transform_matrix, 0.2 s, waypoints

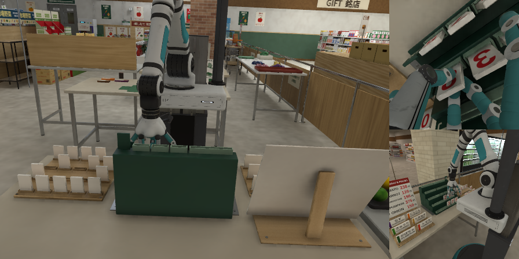R 476 -67 95, 0 0 -100, 100 1 0, 6, tips 0 -11 146, 90 -29 145, 7 9 146, -6 9 146, -89 -29 145. Base. Camera 1388 75 531, -94 1 -34, -1 100 4
matrix: -0.010 1.000 -0.004 0.476 1.000 0.010 0.002 -0.067 0.002 -0.004 -1.000 0.095; gripper: 0.006; thumb: 0.000 -0.011 0.146; index: 0.090 -0.029 0.145; middle: 0.007 0.009 0.146; ring: -0.006 0.009 0.146; little: -0.089 -0.029 0.145
base: 0.000 0.000 0.000

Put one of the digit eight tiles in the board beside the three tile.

matrix: -0.010 1.000 -0.003 0.475 1.000 0.010 0.003 -0.068 0.003 -0.002 -1.000 0.092; gripper: 0.000; thumb: 0.000 -0.001 0.141; index: 0.089 -0.029 0.145; middle: 0.002 0.002 0.141; ring: -0.001 0.002 0.141; little: -0.090 -0.029 0.145
